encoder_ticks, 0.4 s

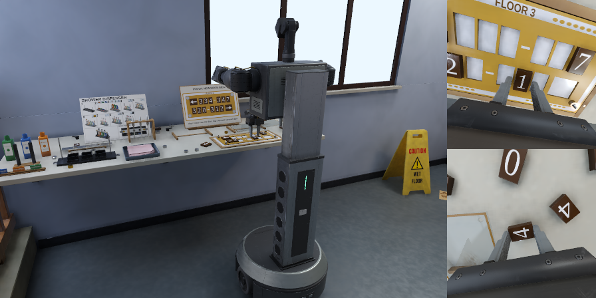R joints 93 36 -121 105 -61 -5 58, 487 -282 29, 0 0 -100, -99 -14 0, 47. L joints 90 -3 -115 112 -67 -9 -157, 366 14 35, 0 0 -100, 0 -100 0, 40. Torso joints 783. Base. Camera -1374 947 646, 87 -36 -34, -38 -92 -1
3107,2461,671,3241,1356,1992,2712,47,3071,2015,742,3324,1288,1944,261,40,783,0,0,2048

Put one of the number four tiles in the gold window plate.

3144,2391,712,3295,1304,2019,2849,37,3120,2143,765,3457,1264,1950,541,63,784,0,0,2048
